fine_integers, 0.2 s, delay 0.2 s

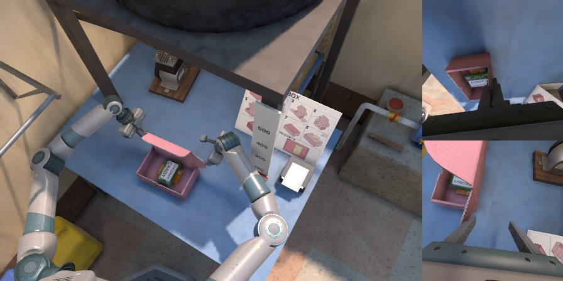R 750 -89 150, 16 37 -91, 99 -9 14, 96. L 716 181 136, -5 -53 -85, 100 -9 0, 3. Base. Camera 191 -400 1548, 39 22 -89, 36 -93 -7
74990,-8870,15010,-21318,-20029,-5677,9597,71624,18086,13623,19986,18290,-5730,266,0,0,0

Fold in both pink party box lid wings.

70516,-5171,14045,-20144,-18553,-5788,9627,71603,18034,13629,19927,18324,-5734,53,15,9,0
